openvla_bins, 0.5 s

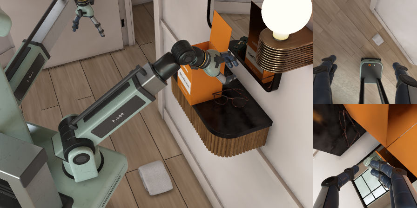R 264 -117 1353, 74 17 65, 2 -97 23, 26, tips 0 -22 146, 12 21 146, -12 21 146. L -321 -348 1845, 4 71 71, 91 26 -31, 126, tips 0 75 145, 12 -74 147, -12 -74 147. Camera 2146, -4 -71 -71

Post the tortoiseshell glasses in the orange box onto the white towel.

137 148 166 90 53 201 53 128 128 128 128 128 128 128 128 128 128 128 128 128 128 128 255 128 128 128 128 128 128 128 128 128
